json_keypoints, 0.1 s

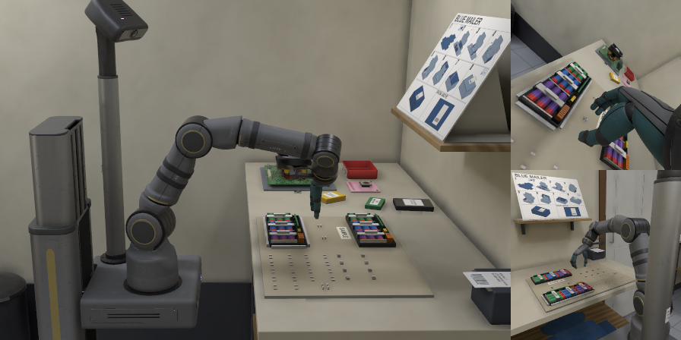R 481 45 110, -1 1 -100, 8 100 0, 41, tips 12 13 105, 20 66 105, 5 66 105. Base. Camera 264 -1561 668, 3 96 -27, 100 -3 1
{"arm": {"points": [482.5, 44.3, 229.5, 478.7, 14.9, 109.4, 483.7, 75.2, 109.7], "thumb": [12.3, 12.5, 104.7], "index": [20.0, 65.6, 105.1], "middle": [5.4, 65.7, 105.3]}, "base": [0.0, 0.0, 0.000]}

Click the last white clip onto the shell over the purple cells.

{"arm": {"points": [485.4, 42.7, 228.8, 482.2, 12.9, 108.7, 487.3, 73.5, 108.9], "thumb": [12.4, 12.6, 104.7], "index": [20.0, 65.4, 105.0], "middle": [5.3, 66.5, 105.3]}}
